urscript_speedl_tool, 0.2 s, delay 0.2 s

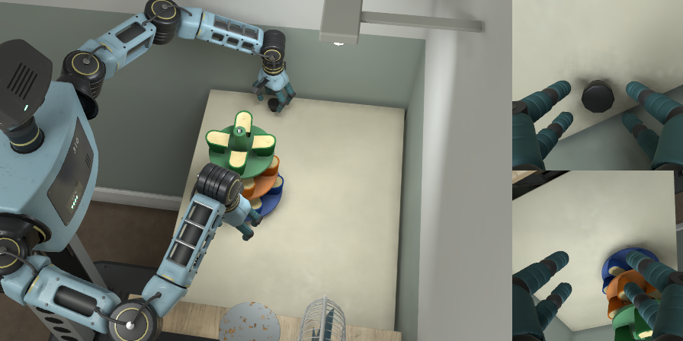R -93 1278 692, 9 99 14, -86 0 51, 55, tips 19 -36 131, 19 36 131, -19 36 131, -19 -36 131. L -4 1491 1218, 0 100 -1, -77 0 64, 53, tips 18 35 131, 19 -34 131, -19 -34 131, -19 34 131. Base. Camera 1537, -3 84 54, 100 4 0

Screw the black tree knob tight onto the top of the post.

speedl(in_tool([0.000, 0.000, 0.000, 0.00, 0.00, 0.00]), a=5) # right
rq_move(128) # right
set_thumb([0.000, 0.000, 0.000]) # right
set_index([0.000, 0.000, 0.000]) # right
set_middle([0.000, 0.000, 0.000]) # right
set_ring([0.000, 0.000, 0.000]) # right
speedl(in_tool([0.001, 0.001, 0.003, 0.00, 0.00, 0.00]), a=5) # left
rq_move(128) # left
set_thumb([0.000, 0.000, 0.000]) # left
set_index([0.000, 0.000, 0.000]) # left
set_middle([0.000, 0.000, 0.000]) # left
set_ring([0.000, 0.000, 0.000]) # left
set_base([0.000, 0.000, 0.00])
